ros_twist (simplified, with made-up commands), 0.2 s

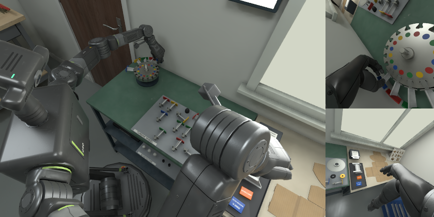R 502 -285 541, 0 0 -100, 100 0 0, 96, tips 15 -12 123, 21 106 124, 4 106 125, -13 107 122, -28 104 102. L 477 637 103, 5 36 -93, -57 78 27, 14, tips 15 -32 124, 23 -62 125, 6 -62 125, -10 -40 62, -21 -39 56. Base. Camera 299 -385 943, 12 58 -80, 98 -22 -1

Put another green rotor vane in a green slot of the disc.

right_twist: {linear: {x: 0.000, y: 0.000, z: 0.000}, angular: {x: 0.00, y: 0.00, z: 0.00}}
right_gripper: {position: 0.096}
right_thumb: {thumb_x: 0.000, thumb_y: 0.000, thumb_z: 0.000}
right_index: {index_x: 0.000, index_y: 0.000, index_z: 0.000}
right_middle: {middle_x: 0.000, middle_y: 0.000, middle_z: 0.000}
right_ring: {ring_x: 0.000, ring_y: 0.000, ring_z: 0.000}
right_little: {little_x: 0.000, little_y: 0.000, little_z: 0.000}
left_twist: {linear: {x: -0.013, y: -0.059, z: 0.155}, angular: {x: 0.00, y: 0.00, z: 0.00}}
left_gripper: {position: 0.014}
left_thumb: {thumb_x: 0.000, thumb_y: 0.000, thumb_z: 0.000}
left_index: {index_x: 0.000, index_y: 0.000, index_z: 0.000}
left_middle: {middle_x: 0.000, middle_y: 0.000, middle_z: 0.000}
left_ring: {ring_x: 0.000, ring_y: 0.001, ring_z: 0.005}
left_little: {little_x: 0.000, little_y: 0.000, little_z: 0.005}
cmd_vel: {linear: {x: 0.000, y: 0.000}, angular: {z: 0.00}}
